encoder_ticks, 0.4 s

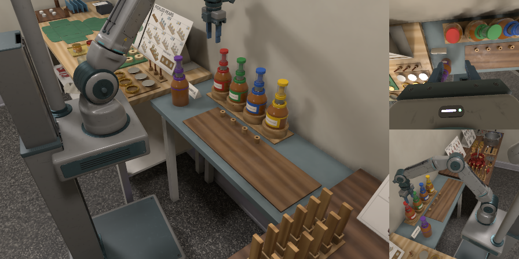R joints -10 36 20 78 -13 67 23, 603 222 320, 1 0 -100, 14 -99 0, 52. Torso joints 552. Base. Camera -25 -903 816, 34 72 -61, 90 -44 -2
1938,2455,2276,2940,1900,2814,2312,52,552,0,0,2048

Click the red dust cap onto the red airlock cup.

1945,2400,2283,3008,1914,2802,2318,52,552,0,0,2048
